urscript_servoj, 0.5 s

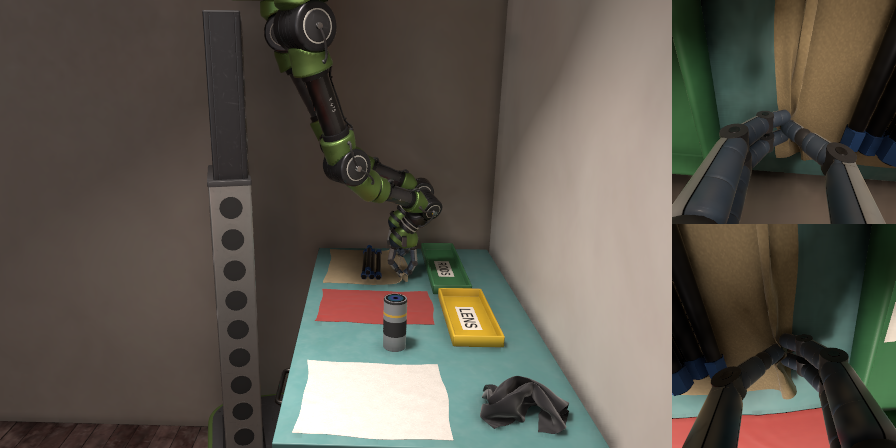R joints -23 14 55 23 -101 36, 415 -33 818, 2 0 -100, 97 -25 2, 0, tips 0 -8 146, 12 3 147, -12 3 146. L joints -10 19 48 -3 -106 -4, 468 159 818, 2 0 -100, -97 25 -2, 0, tips 0 6 144, 12 -2 146, -12 0 146. Torso joints 812. Base. Camera -136 -1674 1491, 19 94 -28, 98 -20 -1
servoj([-0.4058, 0.2412, 0.9675, 0.4045, -1.7591, 0.6218]) # right
rq_move(255) # right
set_thumb([0.000, -0.008, 0.146]) # right
set_index([0.012, 0.003, 0.147]) # right
set_middle([-0.012, 0.003, 0.146]) # right
servoj([-0.1730, 0.3329, 0.8334, -0.0551, -1.8416, -0.0756]) # left
rq_move(255) # left
set_thumb([0.000, 0.006, 0.144]) # left
set_index([0.012, -0.002, 0.146]) # left
set_middle([-0.012, 0.000, 0.146]) # left
set_torso([0.812])
set_base([0.000, 0.000, 0.0000])

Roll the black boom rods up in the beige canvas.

servoj([-0.4279, 0.1804, 1.0953, 0.3918, -1.7824, 0.6667]) # right
set_thumb([0.000, 0.016, 0.132]) # right
set_index([0.012, -0.016, 0.137]) # right
set_middle([-0.012, -0.013, 0.137]) # right
servoj([-0.1679, 0.2474, 1.0059, -0.0547, -1.8883, -0.0854]) # left
rq_move(254) # left
set_thumb([0.000, -0.014, 0.133]) # left
set_index([0.012, 0.014, 0.137]) # left
set_middle([-0.012, 0.017, 0.136]) # left
set_base([0.000, 0.000, 0.0004])
